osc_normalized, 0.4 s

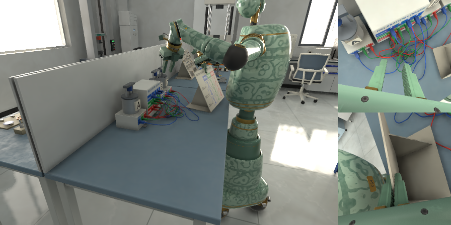R 307 -40 223, -31 58 -76, 86 -17 -48, 3. L 446 374 304, 32 -28 -90, -64 -77 1, 30. Base. Camera 131 1314 499, 28 -87 -40, -95 -31 1

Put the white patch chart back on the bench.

[-0.004, -0.001, -0.015, 0.000, 0.000, 0.000, 1.00, 0.000, 0.000, 0.000, 0.000, 0.000, 0.000, 0.46, 0.000, 0.000, 0.000]
